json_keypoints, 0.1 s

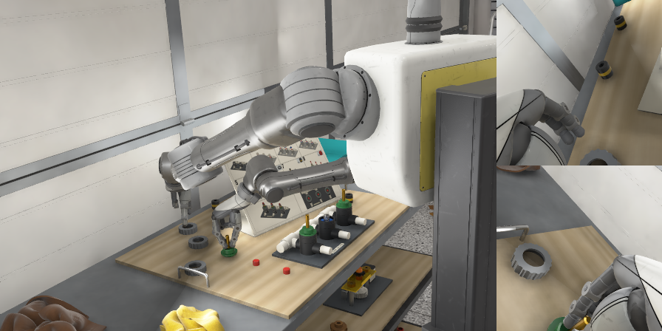R 603 170 55, 0 0 -100, 68 73 -1, 1, tips 17 42 135, 26 60 136, 7 58 135, -11 44 66. L 840 192 64, 0 0 -100, -91 42 0, 77, tips 11 -4 134, 26 -97 135, 7 -98 135, -11 -43 71. Base. Camera -700 833 741, 83 -47 -30, -52 -85 -7
{"right": {"points": [602.9, 171.0, 174.5, 595.4, 162.7, 54.6, 609.9, 178.1, 54.5], "thumb": [17.1, 41.8, 134.5], "index": [25.8, 59.7, 135.6], "middle": [6.8, 58.4, 135.2], "ring": [-10.6, 44.4, 66.5]}, "left": {"points": [840.3, 191.8, 184.3, 796.0, 212.3, 64.4, 884.4, 171.6, 64.3], "thumb": [11.0, -4.0, 133.9], "index": [25.8, -97.2, 135.4], "middle": [7.2, -97.9, 135.3], "ring": [-10.6, -43.3, 71.1]}, "base": [0.0, 0.0, 0.000]}

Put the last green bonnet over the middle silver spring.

{"right": {"points": [596.7, 148.1, 187.3, 590.0, 140.8, 67.3, 602.9, 156.1, 67.3], "thumb": [17.8, 47.6, 132.6], "index": [25.7, 57.6, 134.1], "middle": [6.7, 56.4, 134.2], "ring": [-10.6, 44.0, 66.6]}, "left": {"points": [840.1, 191.6, 184.7, 795.7, 212.2, 64.7, 884.3, 171.3, 64.6], "thumb": [10.8, -3.5, 134.1], "index": [25.7, -97.1, 135.4], "middle": [7.2, -98.1, 135.3], "ring": [-10.6, -43.1, 70.3]}, "base": [0.1, 0.1, 0.000]}
